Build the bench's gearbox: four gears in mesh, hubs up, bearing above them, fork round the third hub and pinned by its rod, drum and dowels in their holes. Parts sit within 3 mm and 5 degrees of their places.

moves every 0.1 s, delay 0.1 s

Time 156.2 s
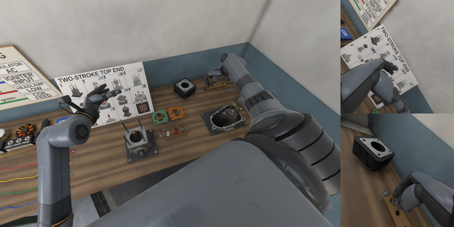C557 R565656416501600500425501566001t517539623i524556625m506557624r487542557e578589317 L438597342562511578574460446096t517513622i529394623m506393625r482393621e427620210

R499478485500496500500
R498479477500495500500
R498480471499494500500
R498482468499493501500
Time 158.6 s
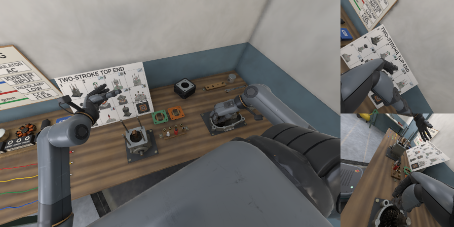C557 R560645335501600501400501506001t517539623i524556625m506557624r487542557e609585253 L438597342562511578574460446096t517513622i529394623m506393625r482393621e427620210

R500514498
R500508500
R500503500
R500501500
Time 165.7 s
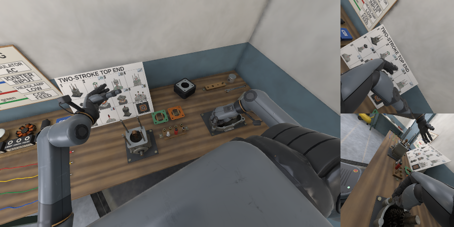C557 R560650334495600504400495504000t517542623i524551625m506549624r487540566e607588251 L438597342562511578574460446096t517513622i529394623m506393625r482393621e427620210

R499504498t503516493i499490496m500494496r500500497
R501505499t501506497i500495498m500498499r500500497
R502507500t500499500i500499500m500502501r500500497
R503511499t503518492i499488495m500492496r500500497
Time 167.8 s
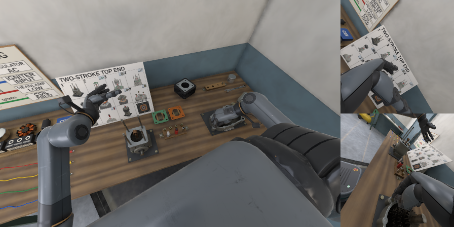C557 R562653335495600505400495504000t516547620i524552625m506546622r486543557e607589252 L438597342562510578574460446096t517513622i529394623m506393625r482393621e428620211

R500505500
R500499500
R499495501t510541469m500479484
R499492502t507531480i498480489m500488490r500499502
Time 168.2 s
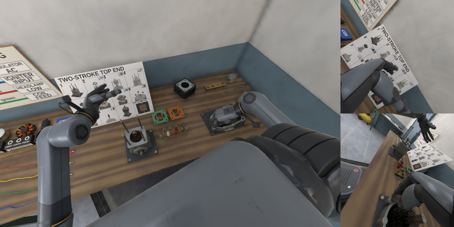C557 R561653334495600503400495504000t516547621i524552625m506546622r486543557e607588250 L438597342562511578574460446096t517513622i529394623m506393625r482393621e427620210

R499492503t502504497i500500498m500505499r500498506
Rt501484503i501515501m500517502r500499506
R500499501t500481503i501512500m500517502r500499506
Rr500499505
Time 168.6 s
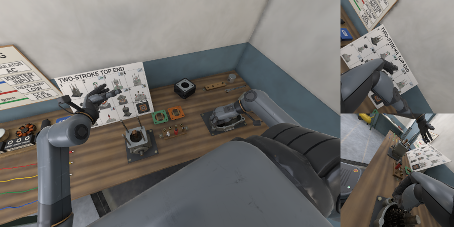C557 R561650335495600504400495504000t517546620i524556625m506552622r487541562e607588251 L438596342562511578574460446096t517513622i529394623m506393625r482393621e427620210

Rm500505501
Rr500500502
hold
hold
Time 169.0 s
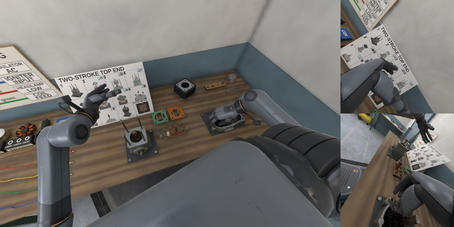C557 R561650335495600504400495504020t516529623i525565625m506565625r487540567e607588251 L438597342562511578574460446096t517513622i529394623m506393625r482393621e427620210

R500492501501502500500
R501484503503505500500
R502477505505507499500
R503474507507509498500
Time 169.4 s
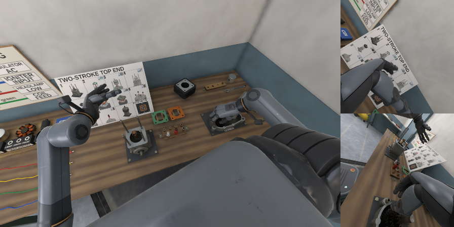C557 R561645336496600507400495509020t516528623i525565625m506565625r487540567e607587249 L438597342562511578574460446096t517513622i529394623m506393625r482393621e427620210

R504475510508510498500
R505479512508510498500
R506482514509510498500
R506484516510509498500
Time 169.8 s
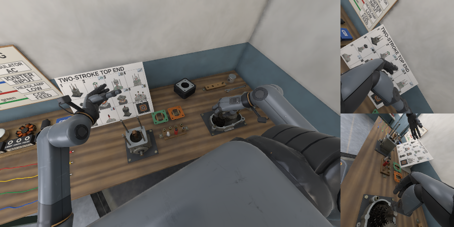C557 R563635341501598519403496523020t516528623i525565625m506565625r487540567e607586244 L438597342562511578574460446096t517513622i529394623m506393625r482393621e427620210

R506487517509509499500
R506489517509510499500
R506492518509510500500
R506493519510509500500
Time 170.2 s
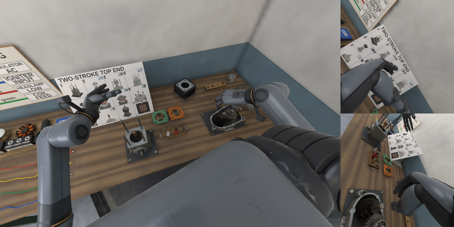C557 R566629349506595532407494536020t516528623i525565625m506565625r487540567e605588241 L438597342562511578574460446096t517513622i529394623m506393625r482393621e427620210

R507495519509509500500
R507496519509510501500
R507498520509511502500
R507498521508510502500
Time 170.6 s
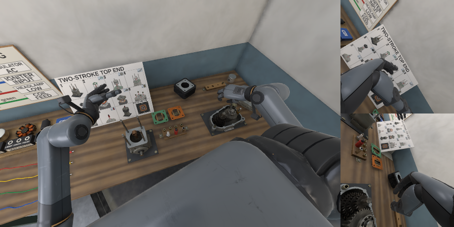C557 R569626358510590543413487548020t516528623i525565625m506565625r487540567e601592241 L438597342562511578574460446096t517513622i529394623m506393625r482393621e427620210

R508499521508510502500
R508500522507511503500
R508501523507511504500
R508502523506511504500
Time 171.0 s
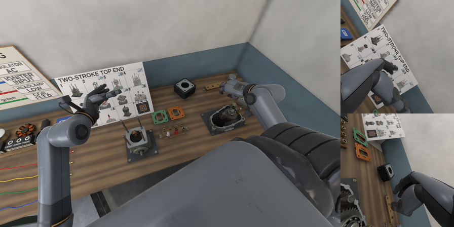C557 R573626367514585551423477559020t516528623i525565625m506565625r487540567e596599243 L438597342562511578574460446096t517513622i529394623m506393625r482393621e427620210

R508503523505511505500
R508503523504511506500
R508503524503511506500
R508503524502511506500
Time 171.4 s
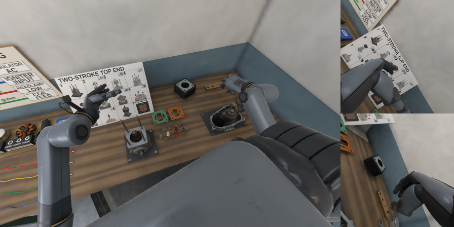C557 R576627378515583554436467569020t516528623i525565625m506565625r487540567e589607248 L438597342562511578574460446096t517513622i529394623m506393625r482393621e427620210

R508504523500511507500
R508505523499510507500
R508505522498510507500
R508505522497510507500
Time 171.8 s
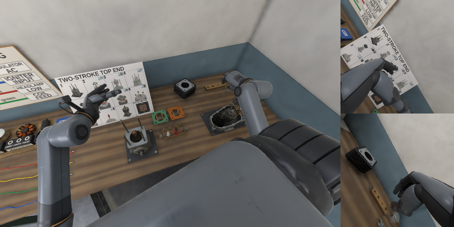C557 R580629388514585551451461578020t516528623i525565625m506565625r487540567e582613257 L438597342562511578574460446096t517513622i529394623m506393625r482393621e427620210

R508505521496510506500
R508505521495510506500
R507505520495510506500
R507506520494510506500
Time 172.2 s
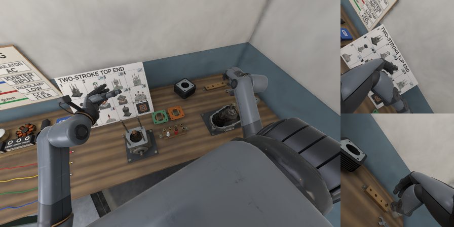C557 R583632397512589543468463587020t516528623i525565625m506565625r487540567e577615269 L438597342562511578574460446096t517513622i529394623m506393625r482393621e427620210

R507506520493509506500
R507506519493509505500
R508506519493509505500e489497529
R507507519493509505500
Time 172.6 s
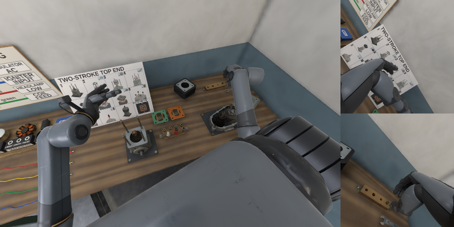C557 R586635405509594532483470594020t516528623i525565625m506565625r487540567e573615281 L438597342562511578574460446096t517513622i529394623m506393625r482393621e427620210

R506508519492509504500
R507508518492509504500
R507508519492508504500
R507510519492508503500
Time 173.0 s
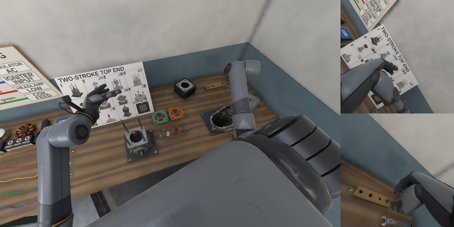C557 R589639413505598519498481598020t516528623i525565625m506565625r487540567e569612294 L438597342562511578574460446096t517513622i529394623m506393625r482393621e427620210

R508511520492509503500
R507512519492509503500
R507514518493508502500
R506515515494507502500
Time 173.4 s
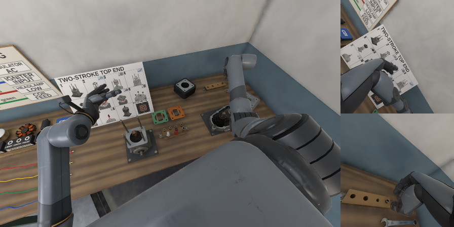C557 R592644421502600506511494599020t516528623i525565625m506565625r487540567e567605307 L438597342562511578574460446096t517513622i529394623m506393625r482393621e427620210

R504513510496506501500
R503510506498504500500
R502507503499502500500
R500504501500501500500
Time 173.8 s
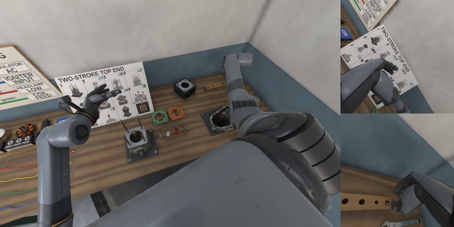C557 R594650425501600500519500598020t516528623i525565625m506565625r487540567e565598316 L438597342562511578574460446096t517513622i529394623m506393625r482393621e427620210

hold
hold
hold
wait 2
R499505500
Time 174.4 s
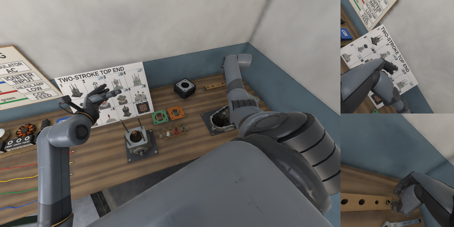C557 R593650426501600500519500598020t516528623i525565625m506565625r487540567e565598317 L438597342562511578574460446096t517513622i529394623m506393625r482393621e427620210

R499512500
R499516500
R499517500
R500516499
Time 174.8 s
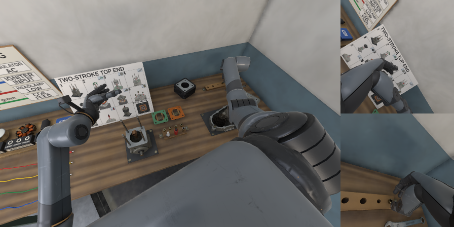C557 R593655426500600500519500598020t516528623i525565625m506565625r487540567e564597317 L438597342562511578574460446096t517513622i529394623m506393625r482393621e427620210

R500513499
R500509500
R500505500
R500502500
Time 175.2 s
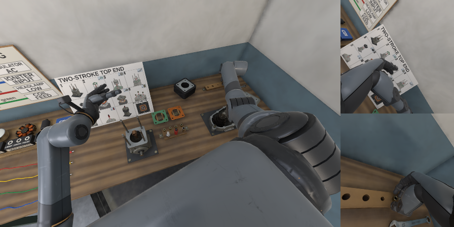C557 R593661425500600500519500598020t516528623i525565625m506565625r487540567e563596318 L438597342562511578574460446096t517513622i529394623m506393625r482393621e427620210

hold
hold
Rt500504500i500495500m500495500
hold
Ri499494500m500495500
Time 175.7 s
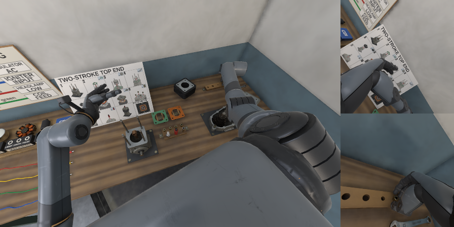C557 R593661426500600500519500598016t517530623i525563625m506562625r487540567e563596318 L438597342562511578574460446096t517513622i529394623m506393625r482393621e427620210

Rt500503501i499494500m500495500
Rt500503501i499494500m500495500
Rt500504500i499494500m500495500
Rt500506500i500498500m500495500
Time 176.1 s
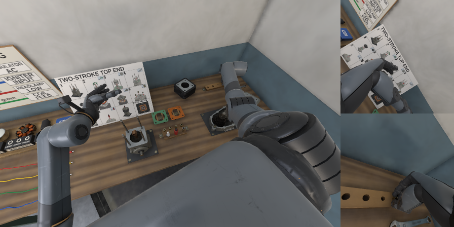C557 R593661426500600500519500598007t517533624i524557625m506556625r487540567e563596318 L438597342562511578574460446096t517513622i529394623m506393625r482393621e427620210

Rt501505498i500496498m500499499
Rt501511496i499493497m500496497r500500498
Rt502517494i499489496m500493496r500500497
Rt502516495r500500497
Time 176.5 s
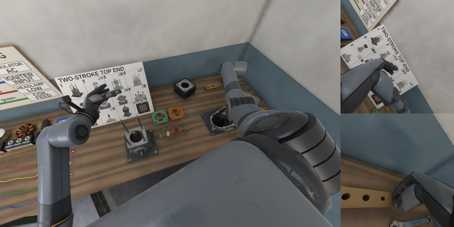C557 R593661426500600500519500598003t516536623i524556625m506555624r487540566e563596318 L438597342562511578574460446096t517513622i529394623m506393625r482393621e427620210

Rt502516495i499488496r500500497
Rt502514495i499489496m500495498r500500497
Rt502511496i499490496m500497498r500500497
Rt502513496m500496498r500500497
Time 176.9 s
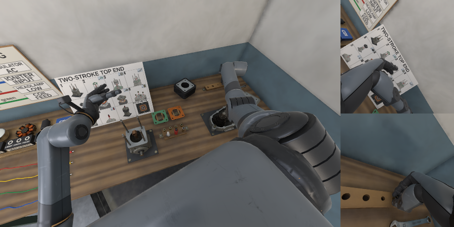C557 R593661426500600500519500598001t516537623i524556625m506553624r487540562e563596318 L438597342562511578574460446096t517513622i529394623m506393625r482393621e427620210

Rt503515494i499489495m500495497r500500497
Rt502513495i499490496m500496498
Rt502511496m500497498r500501498
hold
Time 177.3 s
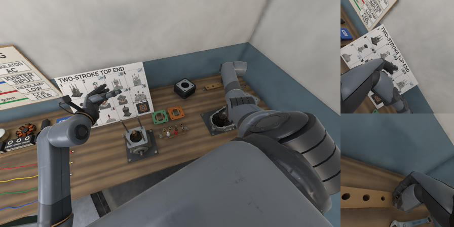C557 R593661426500600500519500598001t516537623i524556625m506553624r487540558e563596318 L438597342562511578574460446096t517513622i529394623m506393625r482393621e427620210

R500498500r500501499
R500493500t502513496m500496498r500501499
R500486500t502511497m500497499r500501499
R500480500r500501499
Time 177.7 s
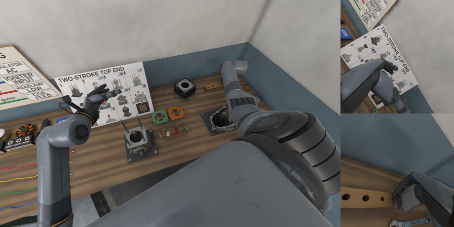C557 R593659425501600500519500598002t516537623i524556625m506554623r487542557e563596318 L438597342562511578574460446096t517513622i529394623m506393625r482393621e427620210

R500478496
R501479490500498500500
R502481482500496500500
R503483474500496500500t503513495m500496498
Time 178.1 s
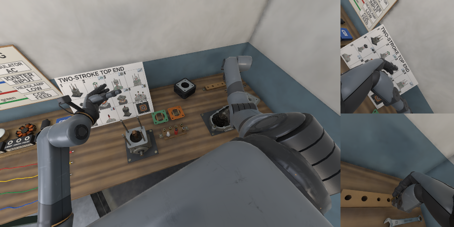C557 R593650423501600500517499598002t516536623i524556625m506554624r486543556e565600314 L438597342562511578574460446096t517513622i529394623m506393625r482393621e427620210

R504485468499495500500t503515495i499489496m500495498
R504487466499494501500t503517494i499488495m500494497
R505490465500494501500
R505492465500494500500i499487495
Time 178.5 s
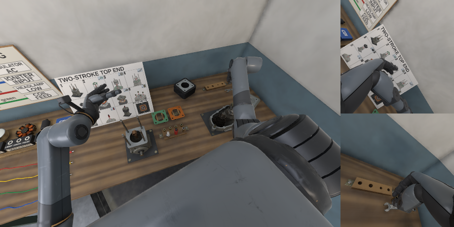C557 R595644409501600500510500600001t516537623i524556625m506553624r486543556e569608302 L438597342562511577574460446096t517513622i529394623m506393625r482393621e427620210

R505492464499493500500
R504493464499492501500
R504494463499492501500
R505495462499492500500
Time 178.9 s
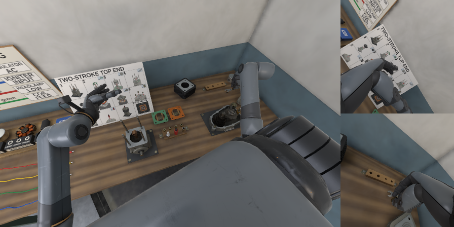C557 R597641393501600500500500600001t516537623i524556625m506553624r486543556e573613288 L438597342562511577574460446096t517513622i529394623m506393625r482393621e427620210

R505496462500493500500
R505497463500493501500e502505471
R505498462499493501500
R505499462499493501500
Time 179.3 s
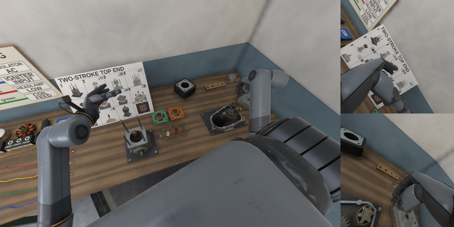C557 R600639377501600501489500599001t516537623i524556625m506553624r486543556e575615274 L438597342562511578574460446096t517513622i529394623m506393625r482393621e427620210

R505501463500493501500
R505503463500493500500
R505505464499494500500
R505507465499495501500
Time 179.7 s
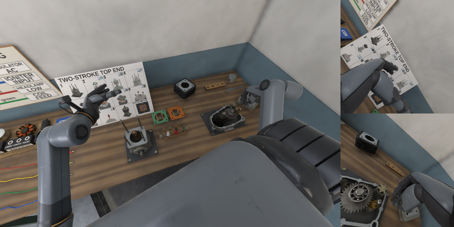C557 R602640360501600501479500598001t516537623i524556625m506553624r486543556e576616261 L438597342562511578574460446096t517513622i529394623m506393625r482393621e427620210

R504511471500496501500
R503517480500497500500e504494477
R502519489499498500500e507493482
R501516496
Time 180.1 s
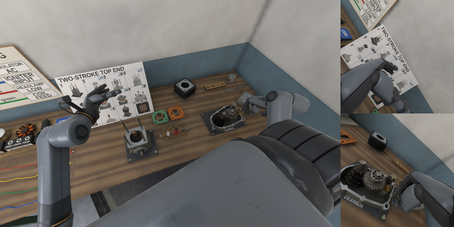C557 R604645349501600500474500596001t516537623i524556625m506553624r486543556e576614249 L438597342562511578574460446096t517513622i529394623m506393625r482393621e427620210

R500511499
R499506500
R500502500
R500501500
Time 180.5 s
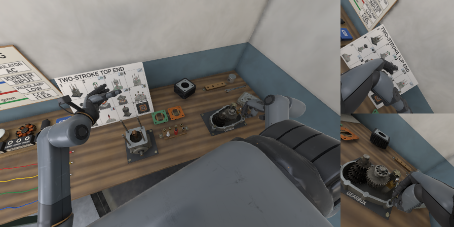C557 R604650348501600500473501596001t516537623i524556625m506553624r486543556e577614247 L438597342562511578574460446096t517513622i529394623m506393625r482393621e427620210

hold
hold
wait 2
R501501497502500500500e501498494
R501503495503500499500e502496489
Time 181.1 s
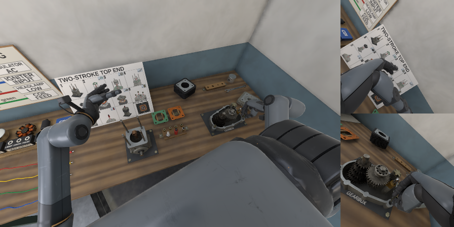C557 R604650348501600500473501596001t516537623i524556625m506553624r486543556e577614247 L438597342562511578574460446096t517513622i529394623m506393625r482393621e427620210

R501506496e504495490
R501508498e505496494
R500509500e502498497
R500507500
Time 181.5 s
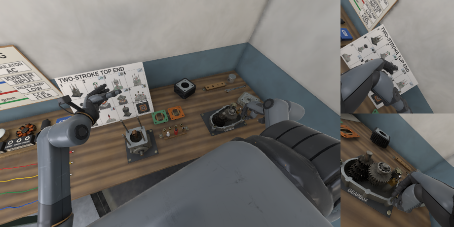C557 R604652347502600502473498596001t516537623i524556625m506553624r486543556e578612243 L438597342562511578574460446096t517513622i529394623m506393625r482393621e427620210

R500505499i499487495m500496498
hold
hold
Rt504521492i499484493m500493497r500500501
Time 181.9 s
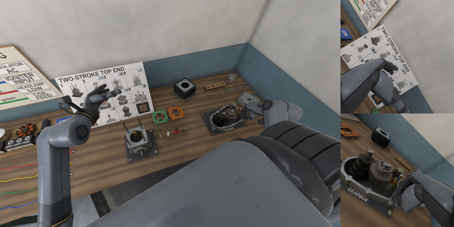C557 R604653348502600503473498596001t516537623i524556625m506553623r486543556e578612243 L438597342562511578574460446096t517513622i529394623m506393625r482393621e428620210

Rt507537480i498476488m500485492
R501507499t510548467i497469482m500479486e502499498
R501510497m500479486e505496495
R502512496i497468481m500479486e506495494
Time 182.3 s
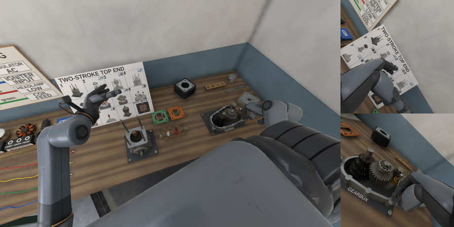C557 R605654347502600503473498596000t516540622i524556625m506552623r486543557e579612243 L438597342562511578574460446096t517513622i529394623m506393625r482393621e428620210

R502514496t510546467i498470484m500477485r500500499e505496495
R503515496499500501500
R503517496
R504518498t509543469i497466482m500485490
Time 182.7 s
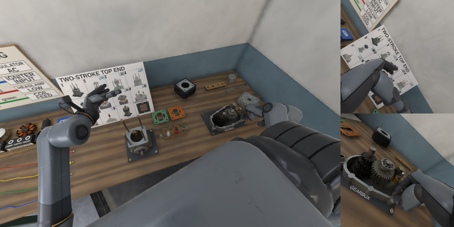C557 R605655347501600504473496596000t517546620i524558626m506542617r486543556e582610242 L438597342562510578574460446096t517513622i529394623m506393625r482393621e428620211

R504518499
R503517502t509537472i498474485m500494497
hold
hold
R501511505
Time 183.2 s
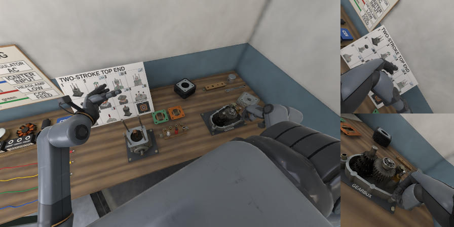C557 R606655346501600505473496596000t516550618i524550624m506537615r486543556e582609241 L438597342562510578574460446096t517513622i529394623m506393625r482393621e428620212

R500506508t509536474
R499502509t507526484i499482490m500501500r500499502
R498499510t503502499i500500498m500515507r500499505
R498499510t502484505i501512501m500525510r500500507 L500501503
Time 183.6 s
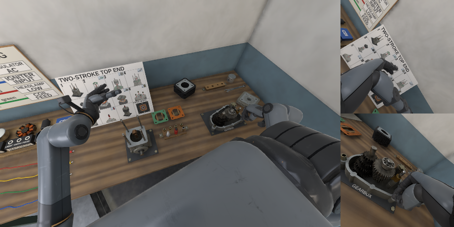C557 R605655346501600503473498596000t515549619i524550624m506537615r486542557e581609241 L438596342562511578574460446096t517513622i529394623m506393625r482393621e427620211

R499497510t501488505i500505501m500520511r500500507
R500491511t500483505i501509501m500529512r500499505
R501487509t499481504i501509501m500534510r500498504
R501489505i501509500m500527506r500499502
